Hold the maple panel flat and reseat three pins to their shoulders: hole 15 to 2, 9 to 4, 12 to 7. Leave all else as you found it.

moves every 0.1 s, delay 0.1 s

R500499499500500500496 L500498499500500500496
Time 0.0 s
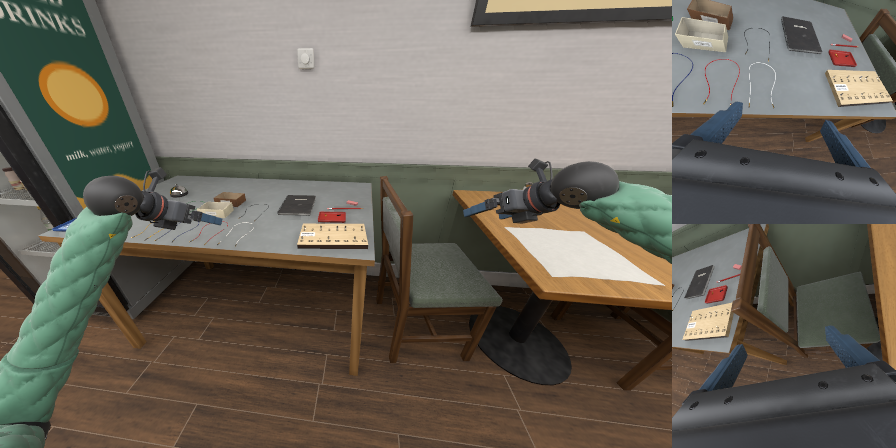C529 R599573397475565572597516519110e684577262 L400580402529562573594495467110e341641294

R495500500 L507499500500502501500
R487502501501501500487 L517500503499505502488
R476504502502502499500 L529501506498509504500
R467506504502503498490 L541501509497512505491
R460508505502503498500 L549502510497514506500e504481535
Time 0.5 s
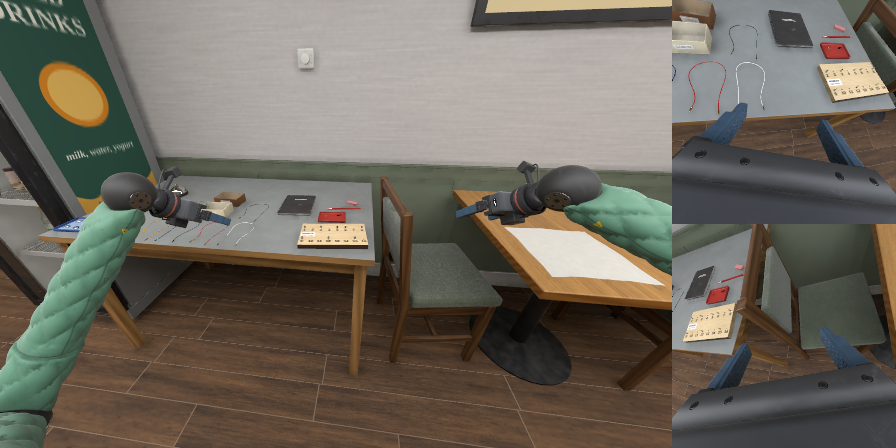C529 R591575398477564573597515517088e682579266 L409580405533565568591498458089e340638298

R457508505503503498490 L551502511497515506491e510483539
R457508505503503498500 L551502510496516506500e515485541
R457508505503503499490 L551501509496516506491e519487542
R457508505503503499500 L552502510497516506500e526491544
R458509505502504498490 L551501510497515506492e531494543
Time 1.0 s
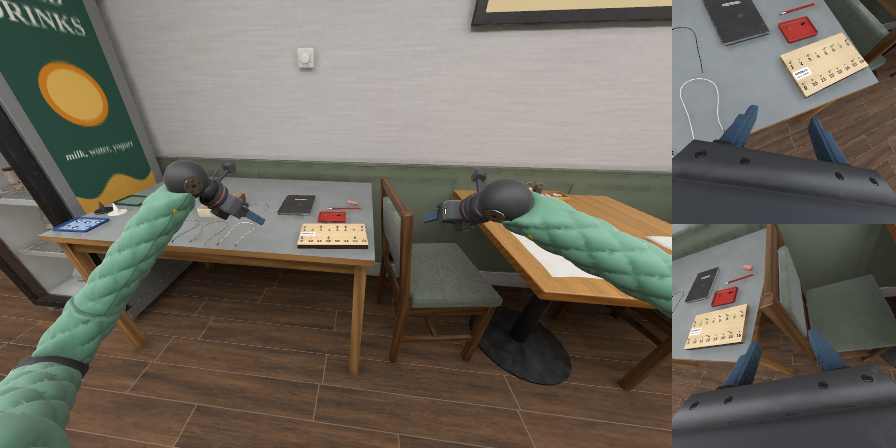C529 R568580401483561577599511512067e673585284 L436583411542574552575504434071e345628318

R456508505502504498500 L552501510496516506500e536495544
R456508505503503498491 L551501510496516506491e539495542
R457508504503503498500 L551502510497515506500e541496539
R458508504502503499490 L551500509497515505491e531484536
R458507505503503499500 L550501509497515505500e527478534
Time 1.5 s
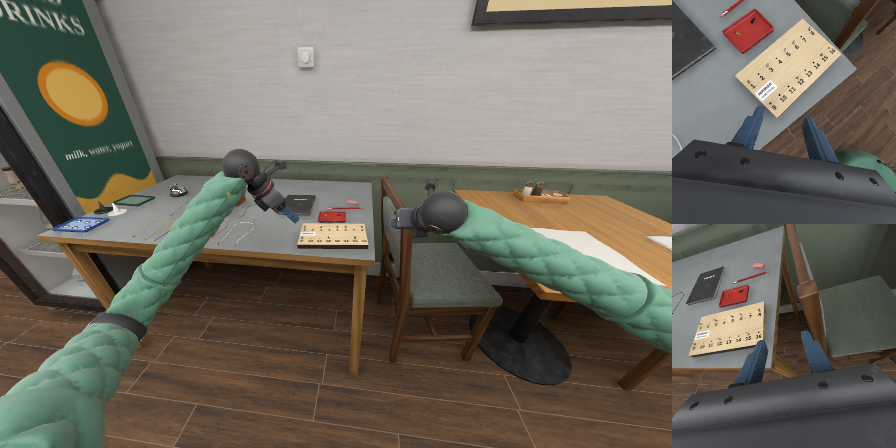C529 R543586404491559581600507506039e657591304 L464585417545583534552507415045e363624340

R457508505503503498490 L549501510497515506492e532480534
R456508505503503498500 L550502510497516506500e534478534
R457508505503503498490 L549501510497515506491e530471532
R458508505502503498500 L548501510497515506500e533472530
R458507506502504499491 L549500510497515506491e536470530
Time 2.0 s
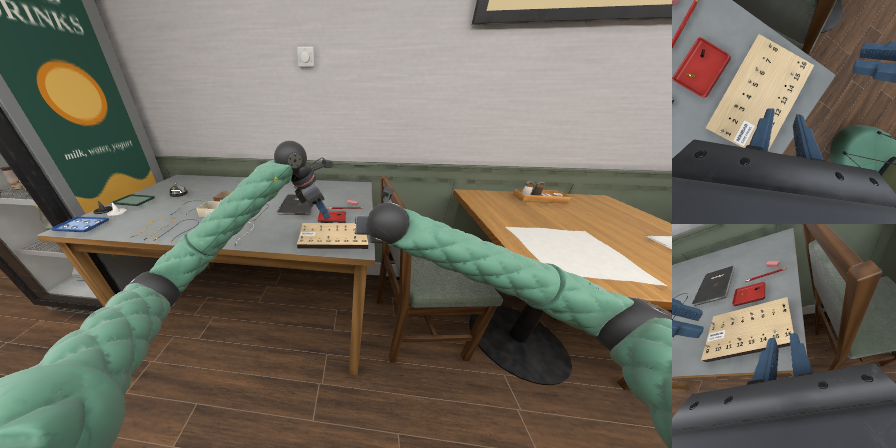C530 R517592408498555584600503500018e633596325 L494587423541590513522505403028e382606361

R462509514503504499500 L547505509496515506500e538477526
R469510526503503498492 L542509508496515506500e538484521
R477512531503503498500e474492518 L532518507498512504500e530493513
R482514530502503499500e480476518 L523526505499506502500
R488516521502502499500e490473513 L513530502500502501500
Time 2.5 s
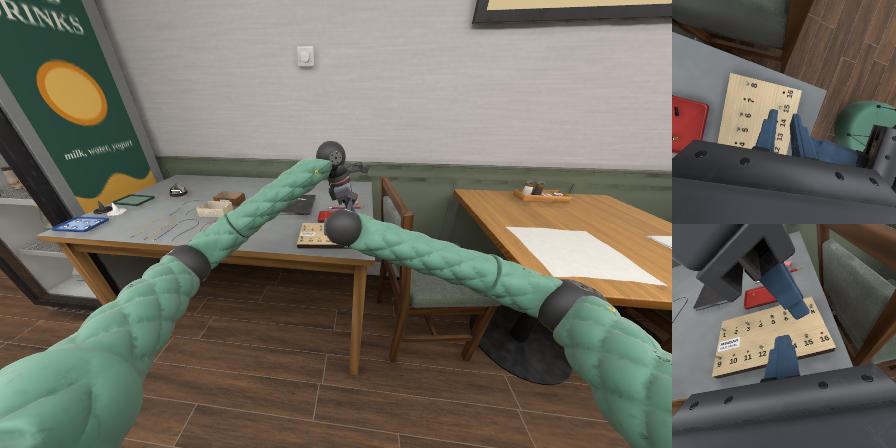C530 R502598420505551586600501494000e617595334 L512594428534594500499500400019e396598370

R495518509e498486505 L506528499
R501514501e502501499 L503519499
R502507499e502505498 L502511499
R501502499 L501504499
R501500499
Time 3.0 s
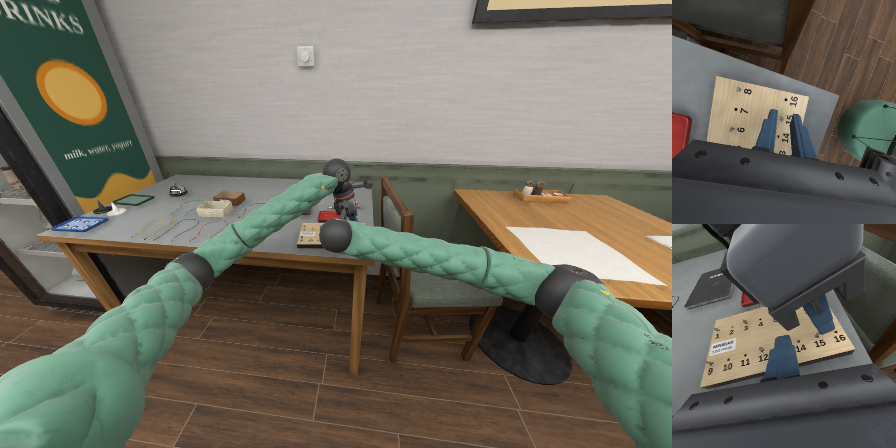C530 R500605424506550587600500493000e615588337 L515606428533594499499500400019e398603368

hold
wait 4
R501497498 L501497498
L501496498
R501497498
hold
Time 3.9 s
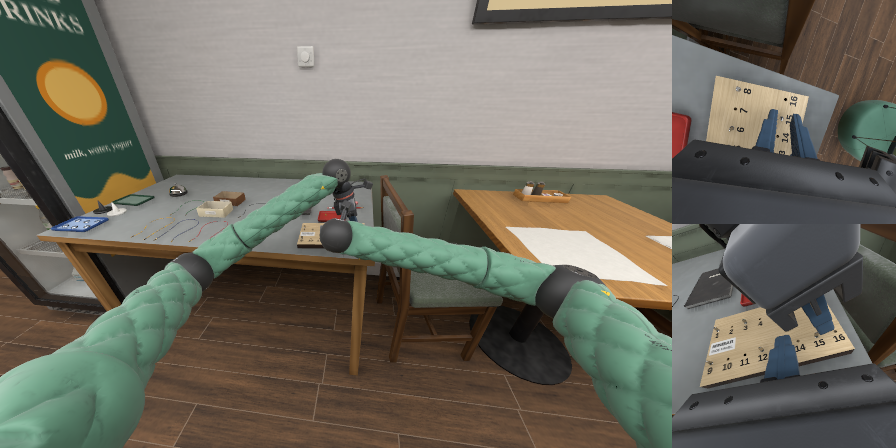C530 R500605424506550586600500493000e615588337 L515606428534594500499500400019e398603368

hold
hold
R498505499 L500505498
R496511499 L498512498
R497514499 L498514499
R499513499 L499513499
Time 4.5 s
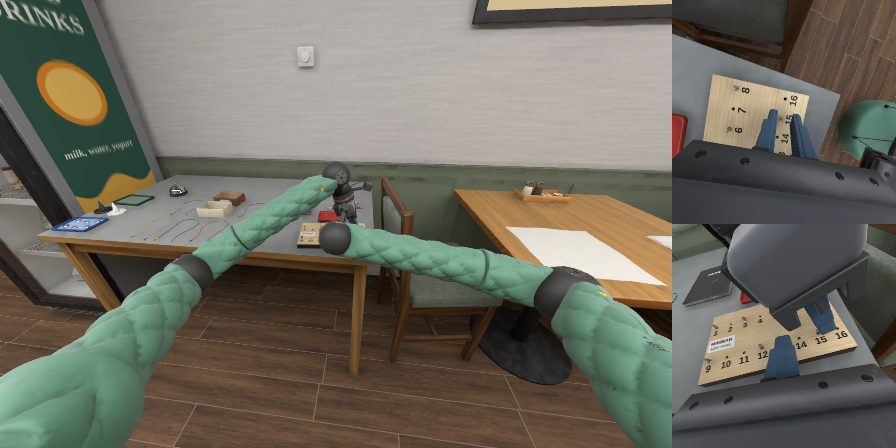C530 R499608424506550586600500493000e615590337 L515608428534594500499500400019e397605368

R501509499e499501500 L501510499
R501506499e502493501 L501506499
R501505499e501491502 L500502499
R501508499e500493502
hold
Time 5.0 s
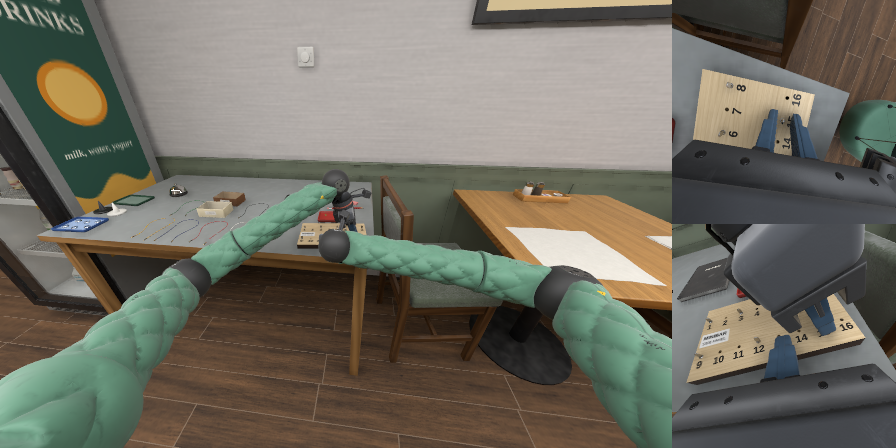C529 R499612424506549587600500493000e615587338 L514614428534594500499500400019e396607367

R501509500 L501499500500500500481
hold
hold
hold
hold
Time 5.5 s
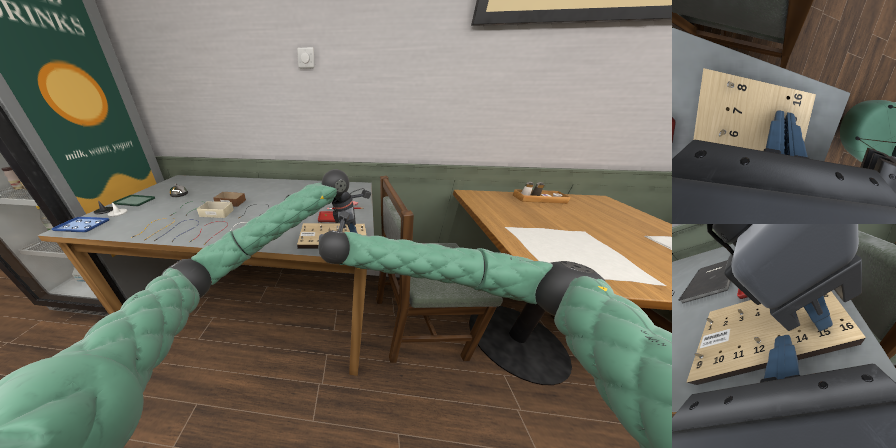C529 R499612425506548588600500493000e615587338 L514613429534594500499500400001e396607367

hold
L501497499
L501494499
L501491498
L501488498
L501483499500500499500
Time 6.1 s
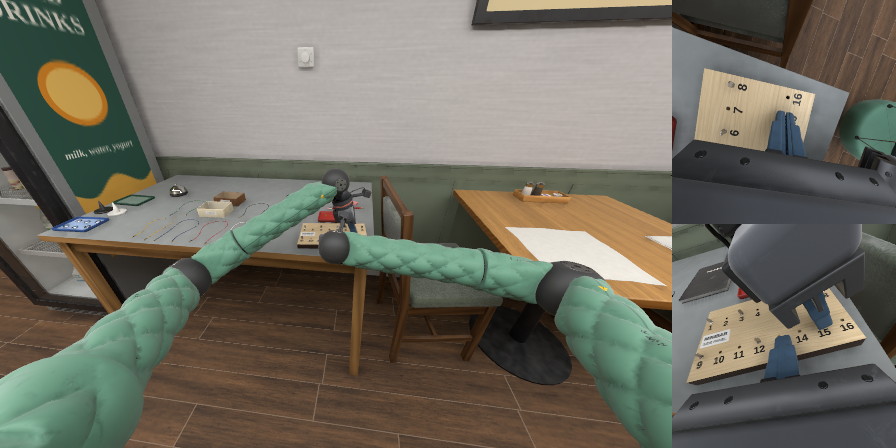C529 R499612424506548588600500493000e615586338 L514613428533594499499500400001e396606367

L499480500
L490487504
L479492510
L468495515
L462497518
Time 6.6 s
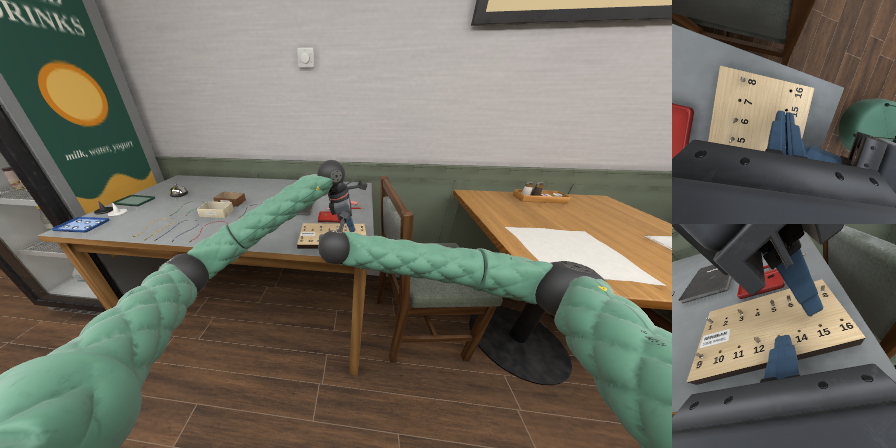C529 R499612425506548588600500493000e615587339 L509606431534594499499500400000e394603368

L458499520
L458499520
L458499520
L460498519e486498494
L465500516e490500495
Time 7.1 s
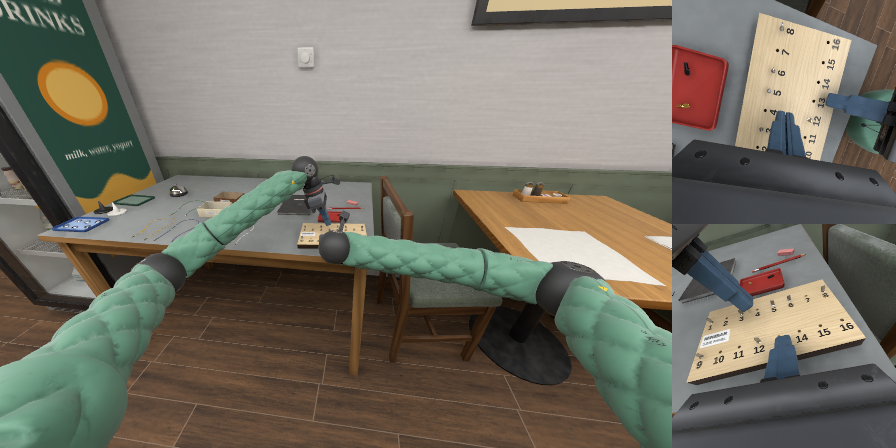C529 R499612425506548588600500493000e616586338 L487606442534594499499500400000e381600363

L473502512
L486506507
L494510503
L499508500
L500503499
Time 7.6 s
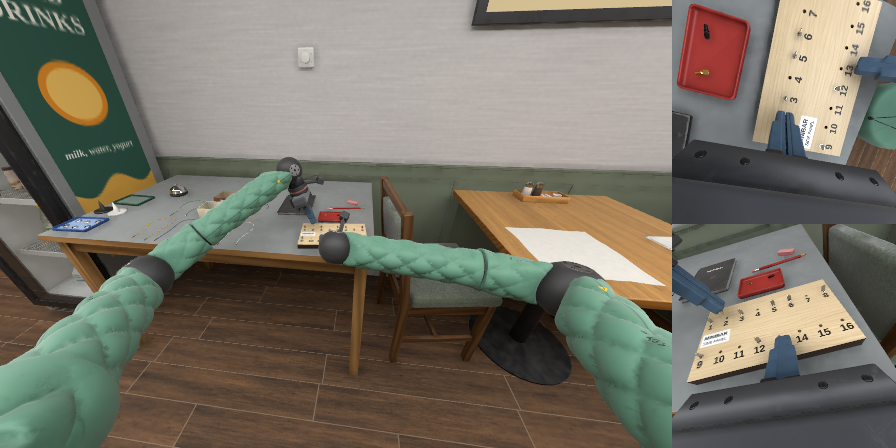C529 R499612425506548588600500493000e616587338 L475609448534594499499500400000e376600361

L501500499
hold
hold
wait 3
L500500500
L500501500
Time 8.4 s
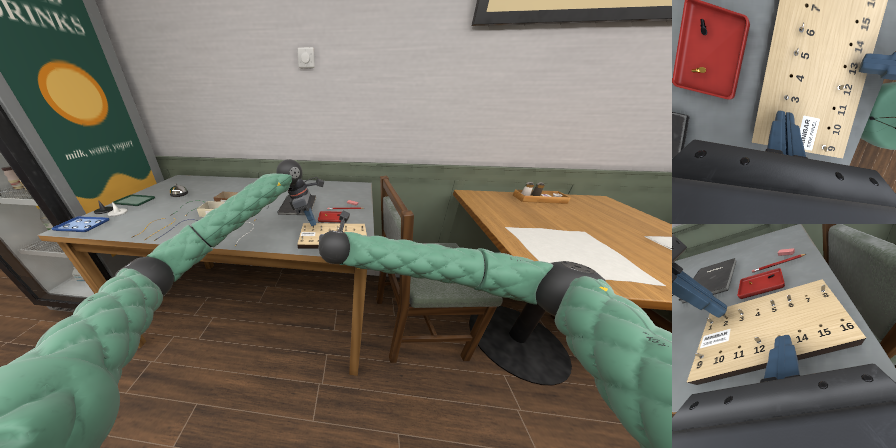C529 R499612425506548588600500493000e616587338 L475611448534594499499500400000e376601360

L501502499
L501502499
L501503499
L502504499
L502504499
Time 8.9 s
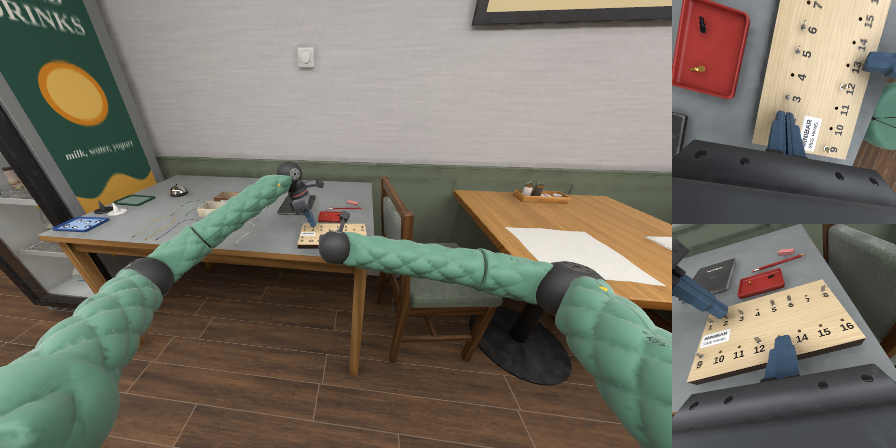C529 R499612425506548588600500493000e616587338 L475612448534594500499500400000e376601360

L502504499
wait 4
L502503498
L502504499
L503506499
L503507499
L503508498
L503511499
L504513499
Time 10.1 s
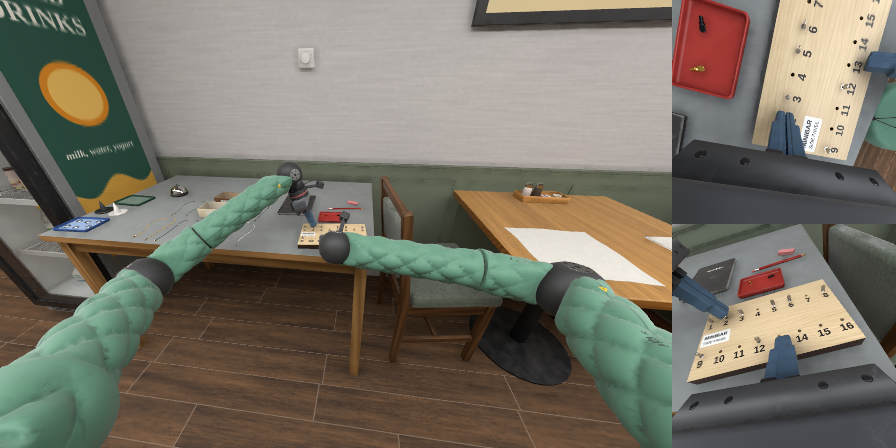C529 R499612425506548588600500493000e616587339 L475612449534594500499500400000e376601361

hold
hold
L503511499
L502508499
L502506499
L501505499
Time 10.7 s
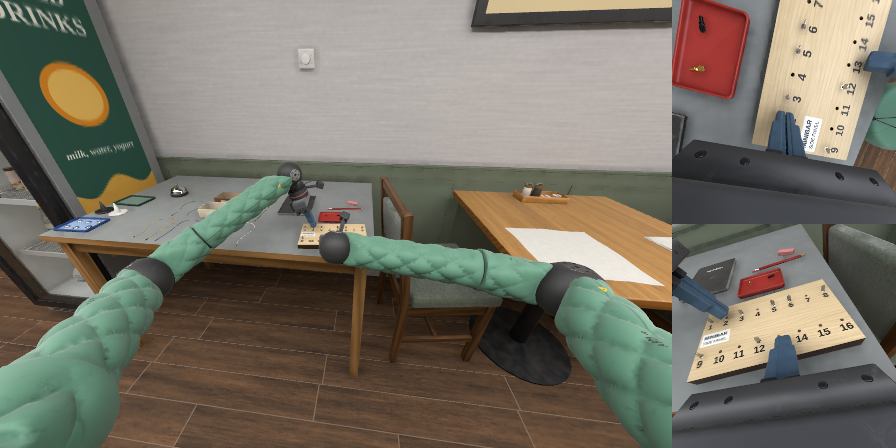C529 R499612425506548588600500493000e616587339 L475612449534594500499500400000e376601361

L501503499
hold
hold
L502500499
L502499499
L503500499
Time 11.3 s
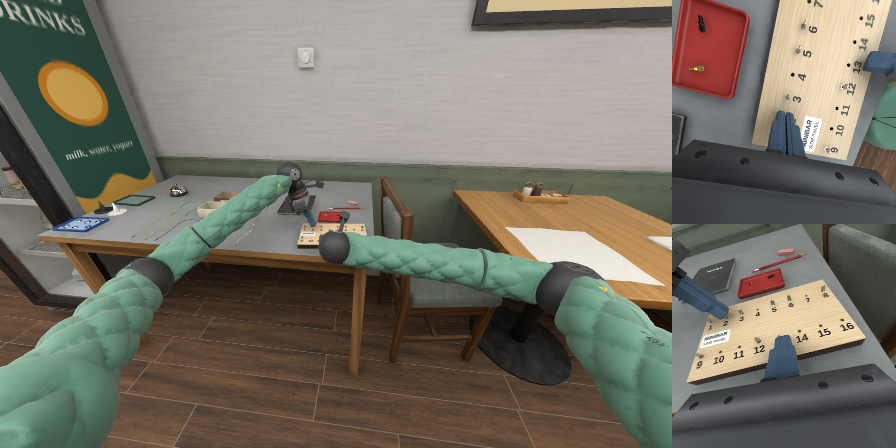C529 R499612425506548588600500493000e616587339 L475612448534594499499500400000e376601360

L503501499
L503503498
L503504498
hold
L503504499
hold
L503504500
hold
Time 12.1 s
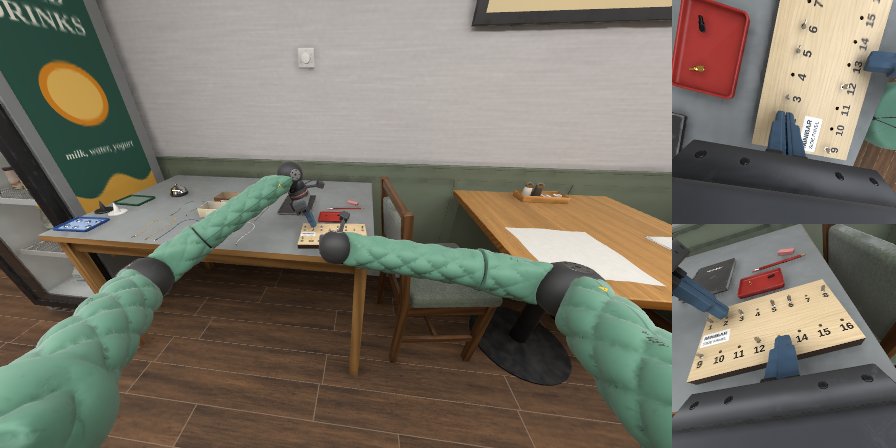C529 R499612425506548588600500493000e616587339 L475612448534594500499500400000e376601361

L503504499
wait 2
L502501499497500499500
L501498500494500498500
L502499500
L502500500499500499500
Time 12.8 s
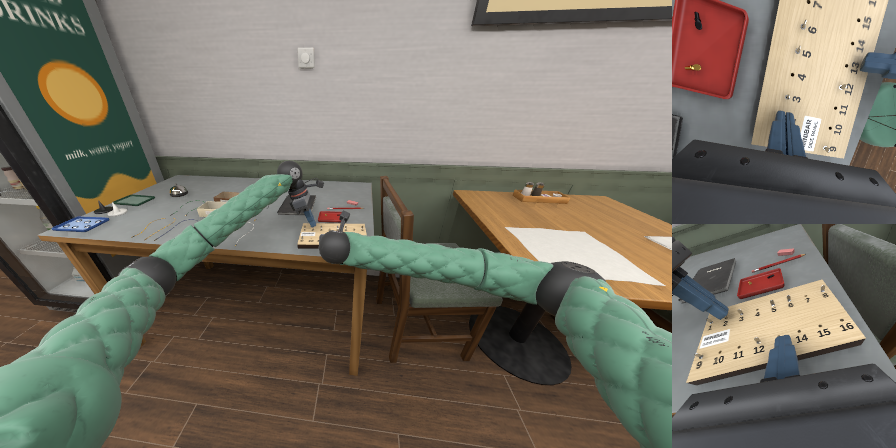C529 R499612425506548588600500493000e616587338 L475612448535594494499494400000e377601361

L502501499
L502503499
L502504499
L502505500
L503507499
L503508499
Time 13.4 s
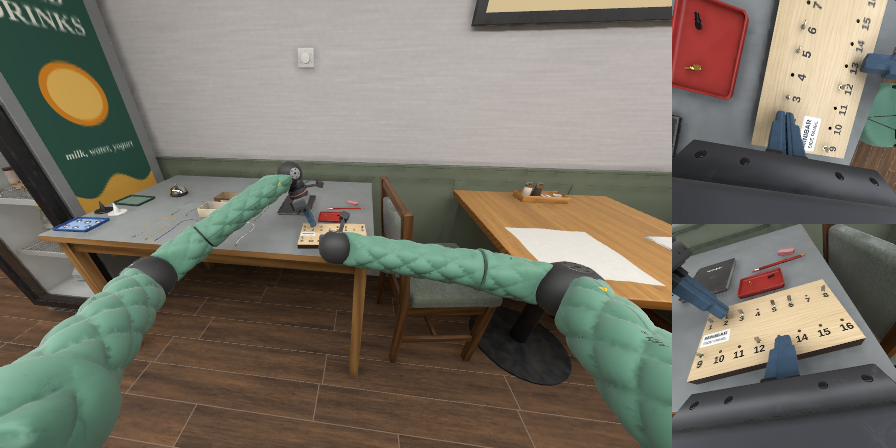C529 R499612425506548588600500493000e616587339 L475612449535594494499495400000e378601361

L503510499
L503513499
hold
hold
L503510499
L502508499
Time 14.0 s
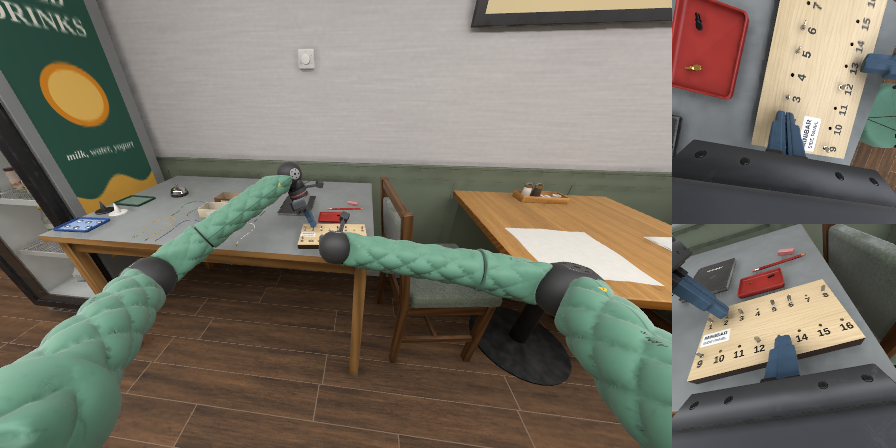C529 R499613425506548588600500493000e616587339 L475612449535593495499495400000e378601362

L501506499
L501504499
L501503500
hold
L501502500
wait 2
L501500499503500501500
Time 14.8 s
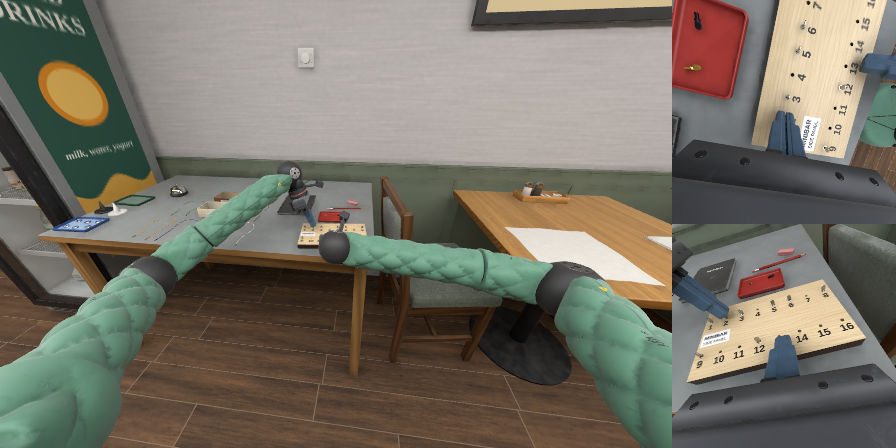C529 R499612425506548588600500493000e616587339 L475612449535593494498494400000e378601361

L502498498506500501500
L502497497506500502500
L503497497504500502500
hold
L503497497500500500500
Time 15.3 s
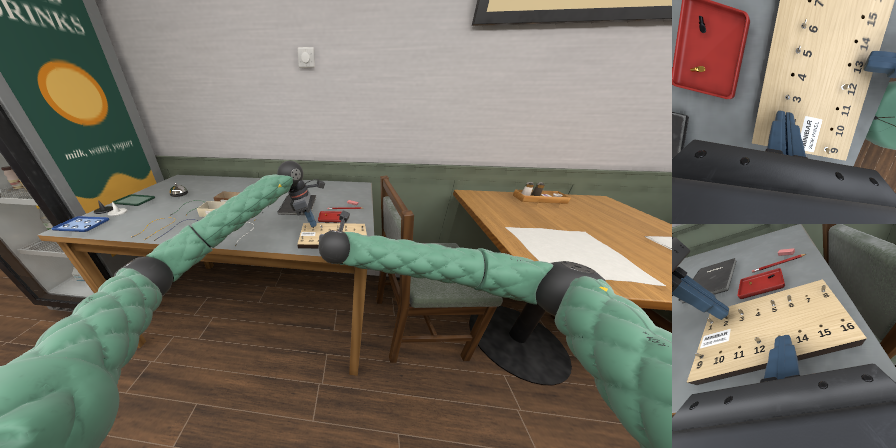C529 R499612425506548588600500493000e616587338 L475612448532595501499502400000e376600360

hold
hold
L501498499498500498500
L501498499497500497518
hold
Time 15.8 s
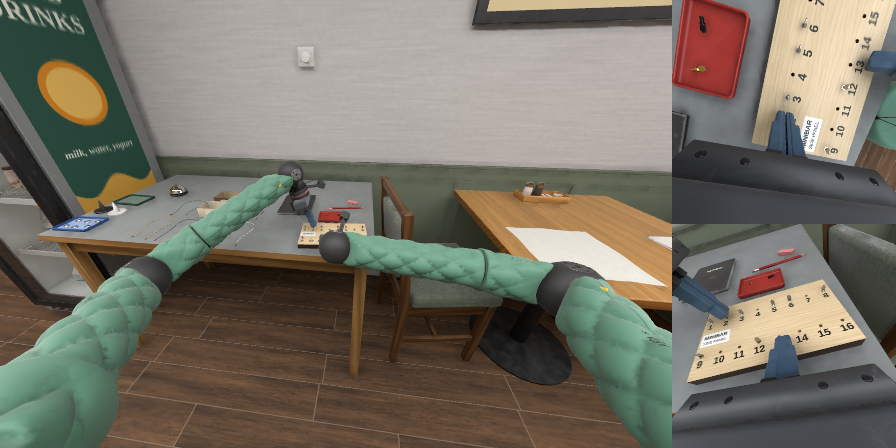C529 R499612424506548588600500493000e616587338 L475612448532595501499502400000e376600360

L501499499
hold
L500499500500500501500
L500499500500500506500
L500499499500500511500
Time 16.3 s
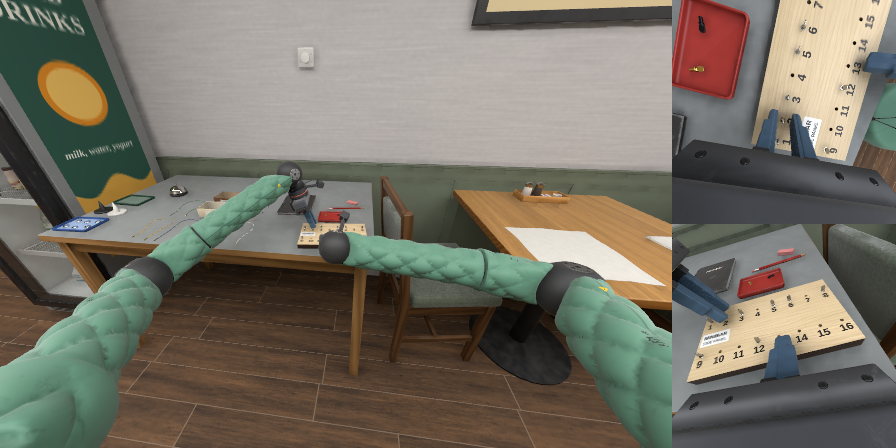C529 R499612425506548588600500493000e616587338 L475612448533595500499500400018e377600361

L500499499501500514500
L499500499501500515500e513484512
L499499499500500514500e510475513
L499499499500500512500e507474511
L499498499500500508500
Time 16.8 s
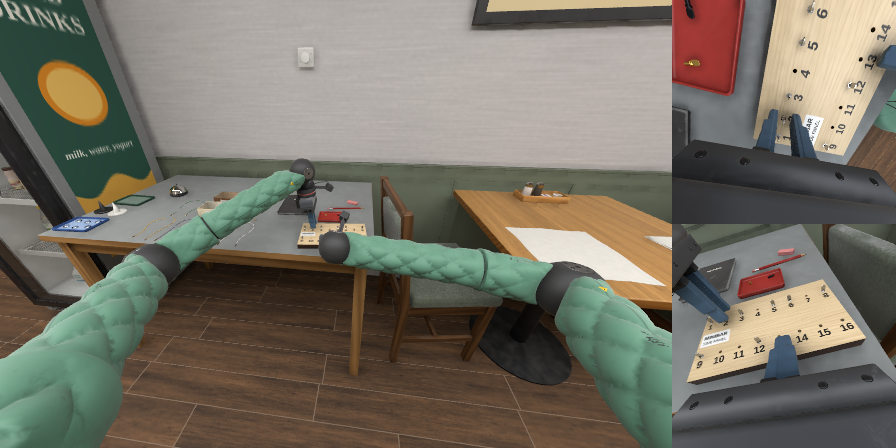C529 R499612425506548588600500493000e616587338 L474613448510599500499500400018e380592365

hold
hold
L501499499500500500482
hold
hold
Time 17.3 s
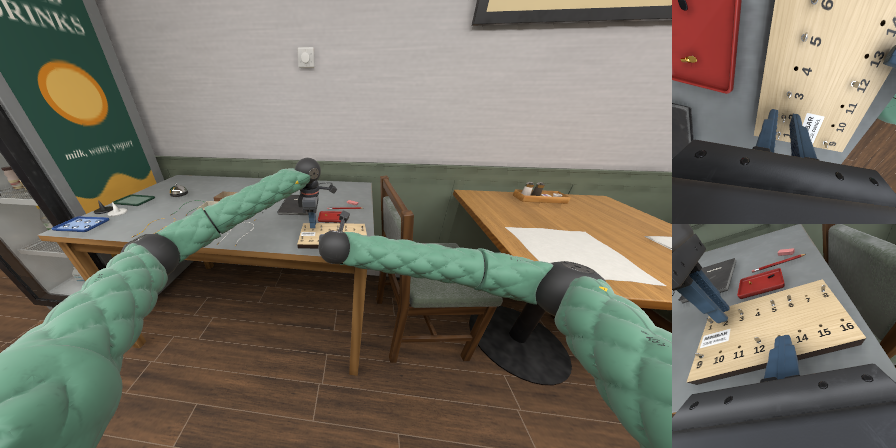C529 R499612425506548588600500493000e616587338 L474613448503600500499500400018e381587367

hold
hold
L501499499
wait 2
L501501499
L501503499
L501505499
L501506499
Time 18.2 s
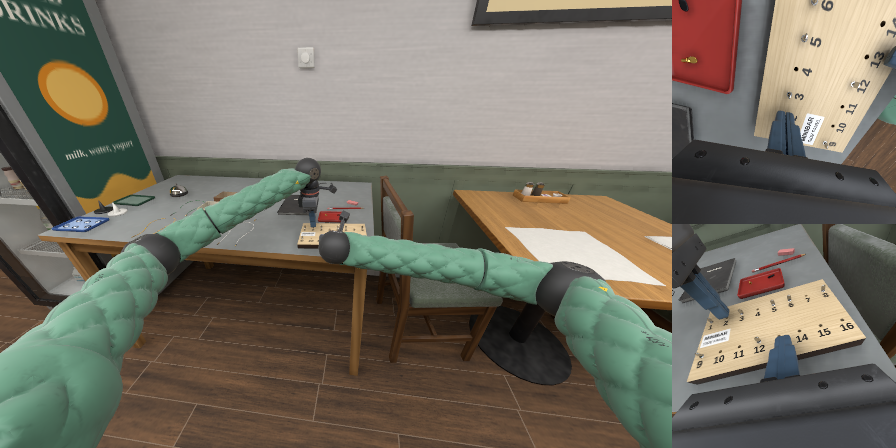C529 R499612425506548588600500493000e616587338 L474613448503600500499500400000e381587367

L501507499
L501508499
L501507499
L500507499
L501508499
hold
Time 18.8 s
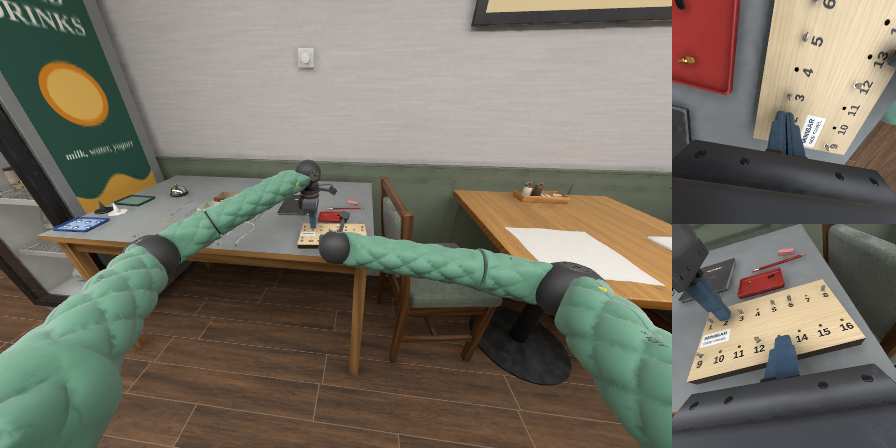C529 R499612425506548588600500493000e615587339 L474614449503600500499500400000e381588367

L501509499
L501508499
L501506499
L501503499
L501501499
L501500499
L501499499
L501498499
hold
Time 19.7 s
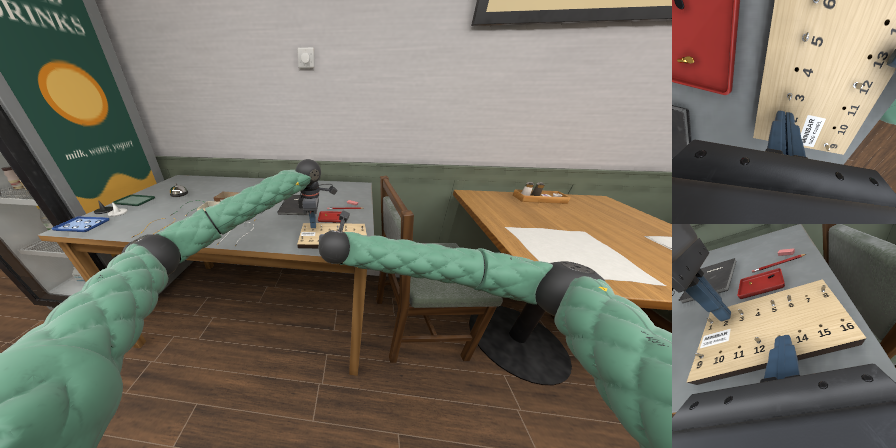C529 R499612425506548588600500493000e616587338 L474614448503600500499500400000e381588367

hold
L501498499501500500518
hold
L500498499
hold
L500494499
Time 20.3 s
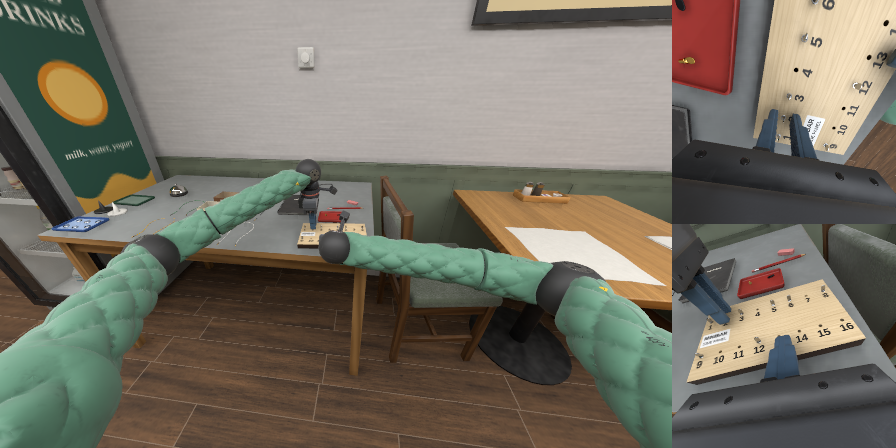C529 R499612425506548588600500493000e616587338 L474613448503600500499500400018e380588367

L501486499e504492504
L499481495e497483502
L494483486e489483498
L489488475500501500500
L485496465
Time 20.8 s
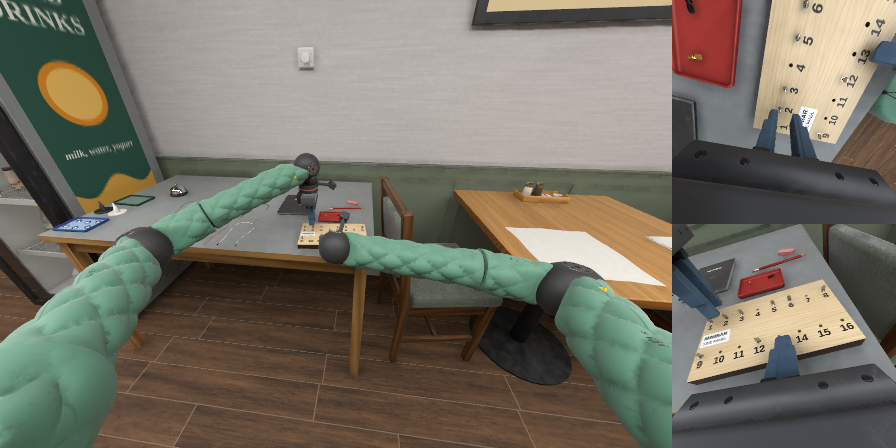C529 R499613424506548588600500493000e615587338 L473607445503600501499501400018e377581366

L484501464
L487506470
L492510480
L497514490
L500515496
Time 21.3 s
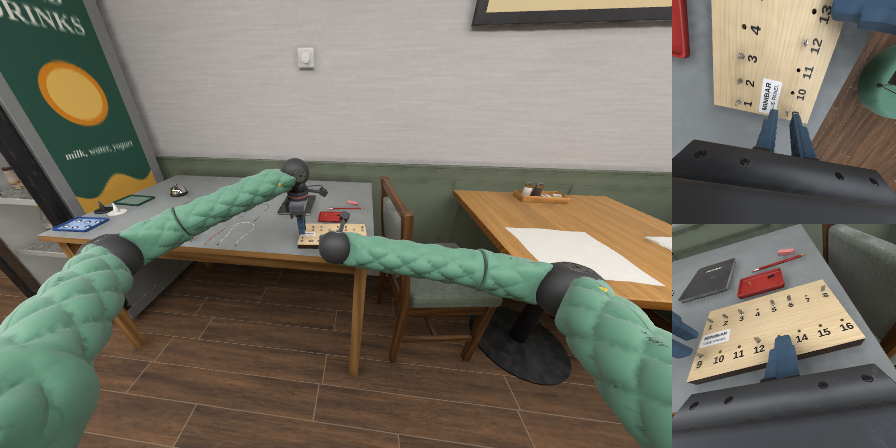C529 R499613425506548588600500493000e616587338 L466610430503600501498501400018e364584358

L500510499
L500506500
hold
L501499499
L501498499500500500482
